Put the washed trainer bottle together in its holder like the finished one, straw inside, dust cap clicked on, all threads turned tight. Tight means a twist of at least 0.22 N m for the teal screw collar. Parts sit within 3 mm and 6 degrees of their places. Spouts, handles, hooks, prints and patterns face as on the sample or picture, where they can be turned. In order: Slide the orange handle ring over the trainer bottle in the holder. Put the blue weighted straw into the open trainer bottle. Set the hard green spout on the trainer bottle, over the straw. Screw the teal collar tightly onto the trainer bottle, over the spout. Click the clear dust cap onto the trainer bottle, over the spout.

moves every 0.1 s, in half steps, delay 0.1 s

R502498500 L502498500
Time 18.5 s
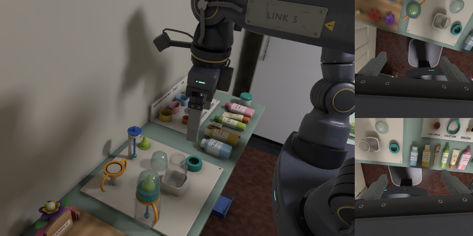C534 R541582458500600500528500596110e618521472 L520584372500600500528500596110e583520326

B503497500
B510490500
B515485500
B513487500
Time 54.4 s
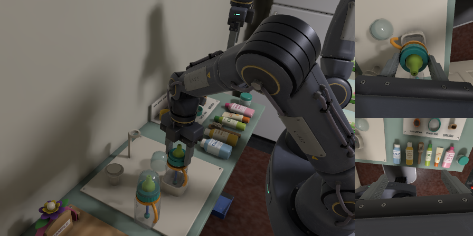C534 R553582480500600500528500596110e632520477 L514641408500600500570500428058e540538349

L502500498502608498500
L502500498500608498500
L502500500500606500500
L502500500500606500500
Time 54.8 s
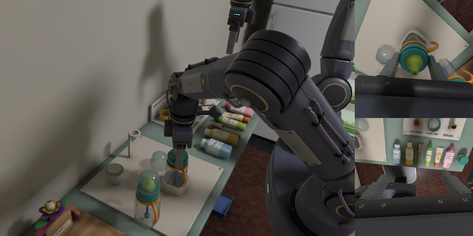C534 R553582480500600500528500596110e632520477 L514641408500600500498500400058e537542344

L502500500500604500500
L502500500500594500500
L502500498500576500500
L502500498500544500500
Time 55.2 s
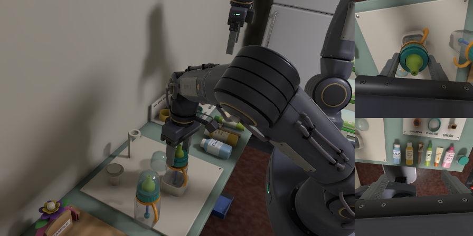C534 R553582480500600500528500596110e632520477 L514641408500600500431500428058e533546341

L502500498500516500500
hold
hold
L502500500500500500512
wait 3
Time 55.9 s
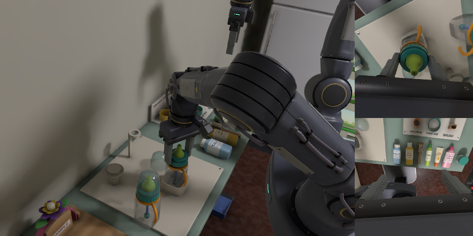C534 R553582480500600500528500596110e632520477 L514641408500600500418500443058e532547340

hold
hold
L502498498500496500500
L502498498500468500500
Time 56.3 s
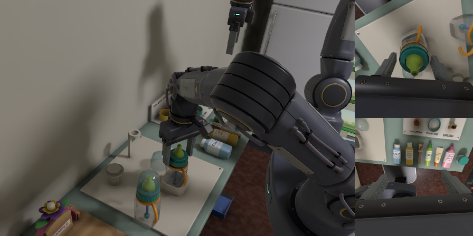C534 R553582480500600500528500596110e632520477 L514641408500600500418500443070e532548340

L502498500500438500500
L502498500500410502500e511486512
L502498498500394502500
L502498498500390500500
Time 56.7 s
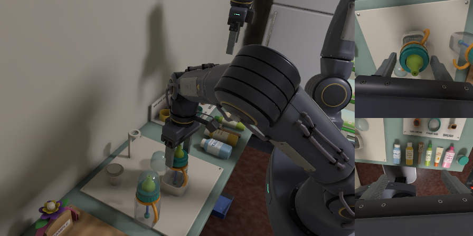C534 R553582480500600500528500596110e632520477 L515641408500600500447500415070e534545342

L502498500500388500500
L500498500500386500500
L502500500500388500500
L502498500500386500500
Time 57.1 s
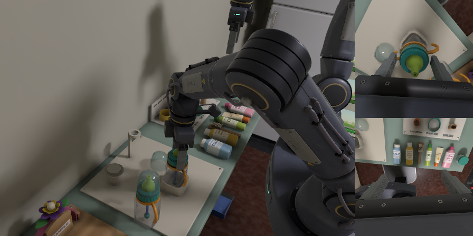C534 R553582480500600500528500596110e632520477 L515641408500600500526500403070e538541346

L502498498500386500500
L500498498500388500500
L502498498500386500500
L502498500500388500500
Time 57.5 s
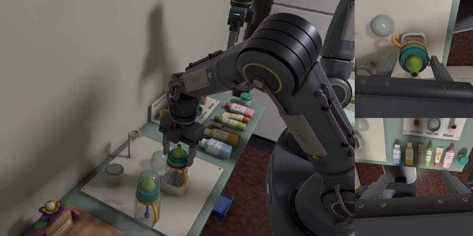C534 R553582480500600500528500596110e632520477 L514641408500600500589500454070e542536351

L502500500500386500500
L502500500498388500500
L502498498498388500500
L500498498500388500500
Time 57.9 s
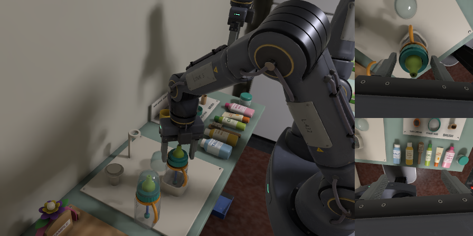C534 R553582480500600500528500596110e632520477 L515641408500600500594500534070e546533356

L502498498500386500500
L502498500500386500500
L502498500500386500500
L502498498500386500500
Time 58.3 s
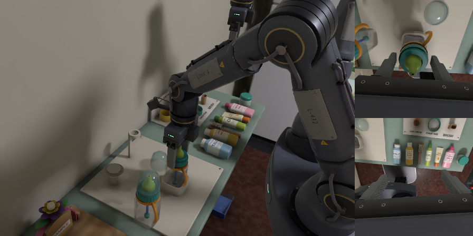C534 R553582480500600500528500596110e632520477 L515641408500600500539500592070e550530362

L502498498500388500500
L502500500500388502500
L502500500500388500500
L502500498500386500500e517496527
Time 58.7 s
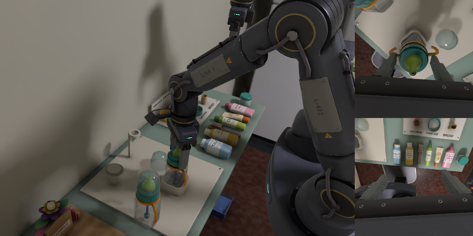C534 R553582480500600500528500596110e632520477 L514641408500600500458500591070e555528368

L500498498500388500500
L502498498500388500500
L502498500500388500500
L502500498500386500500
